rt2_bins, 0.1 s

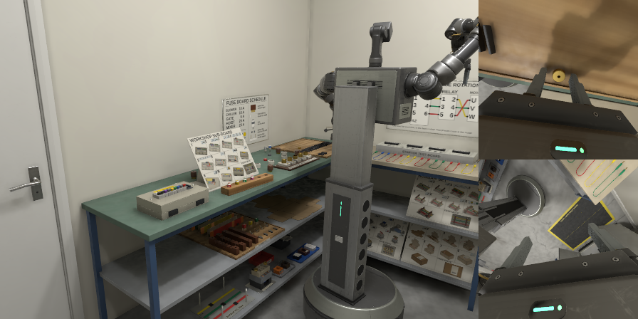R 417 -259 532, 0 0 -100, 90 -44 0, 110. L 522 516 27, 0 0 -100, 99 15 0, 45. Base. Camera -1719 -980 635, 63 73 -25, 75 -66 -1

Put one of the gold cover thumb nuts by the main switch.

0 128 128 128 128 128 128 0 128 128 128 128 128 128 244 128 128 128
